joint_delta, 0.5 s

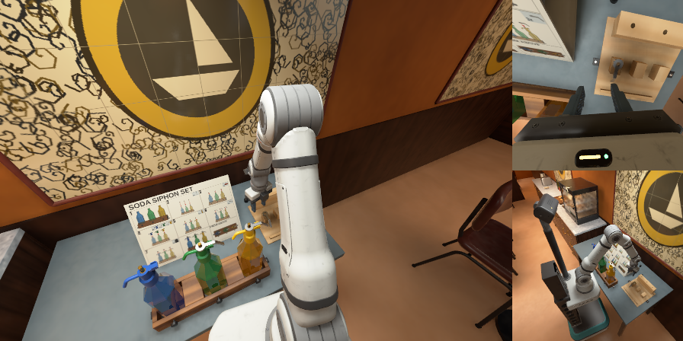R joints 4 30 119 0 31 -28, 515 -35 914, 1 0 -100, 40 -92 0, 46. Torso joints 538. Base. Camera 5 126 1578, 73 -21 -65, -28 -96 0

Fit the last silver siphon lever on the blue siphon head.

R546628417490452601500 B500500500
